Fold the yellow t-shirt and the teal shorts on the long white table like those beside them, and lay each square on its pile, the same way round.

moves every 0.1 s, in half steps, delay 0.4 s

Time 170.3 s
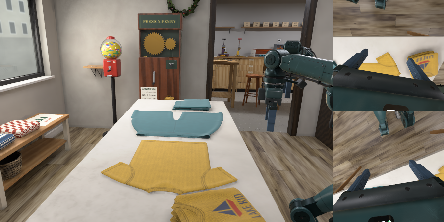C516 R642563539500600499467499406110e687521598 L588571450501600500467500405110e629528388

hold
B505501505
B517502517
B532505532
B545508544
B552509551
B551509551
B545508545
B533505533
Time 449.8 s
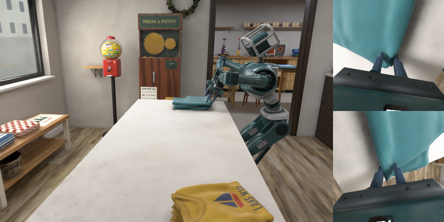C516 R585614755459591490409460508028e629546830 L581614700461591517591540492028e595555616

R507438498499500487507 L507440498499500487506e510464502
R500434500501500487500 L500434500499500487500
R496436500500500489500 L496436500500500489500
R496460500 L497458501500500494500
R500488500501500498500
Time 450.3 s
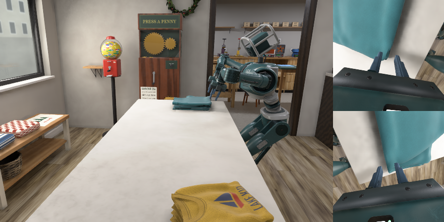C516 R592604755469594488405470508034e633541831 L588604699472595516595530492034e597549615

hold
hold
hold
hold
R482486502498500499503e501494498 L482486502501500498503
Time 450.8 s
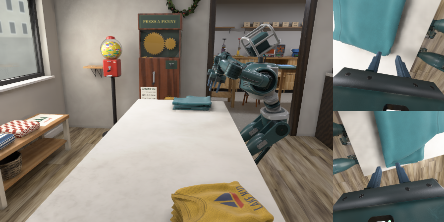C516 R592592755476596488403477508040e634537830 L587592699479596516597522492040e599544615

R464470504494500498506e500492496 L464470504503502497506
R449460504493498495500e494494493 L451460505506502496500
R443456504493498495504 L443456504508502495504
R432458504493498497500 L433458507508502495500
R425464506491498496504 L426464508508502495503
R418472507491498496500 L420474508508502495500
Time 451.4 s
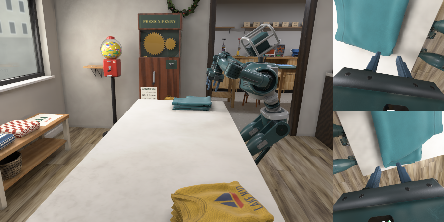C516 R588589755477596486403478509046e634536830 L583589700480597517597521491046e599544616

R414480508493500497500 L415482508506500496503
R414486508493500497500e465502467 L414486508505500498500
R414488508494498500505 L414488508507500498500
R416490506494498500500 L418490507507500498500
R423494505494500500500 L422492507505502498504e486498537
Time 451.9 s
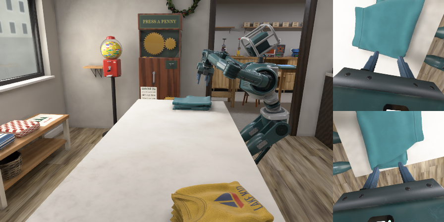C516 R570578757482596478402483508054e628536825 L565579702486596525598517491053e596544619

R434496505496500500500 L433496507504502500500
R447496505497500501500 L448498506504500501500
R469498503 L471500504
hold
L500500500500500500500
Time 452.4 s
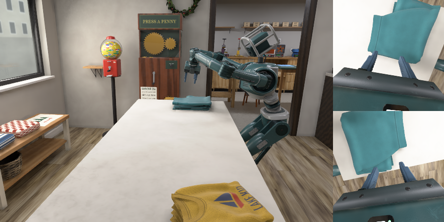C516 R549576759485595472401486508059e617538814 L544576703489595530599514491060e591545629

hold
L500500500
R503500499 L502500501
R518504498 L517502500497500501500
R533508498503500499500 L533508498496498500497
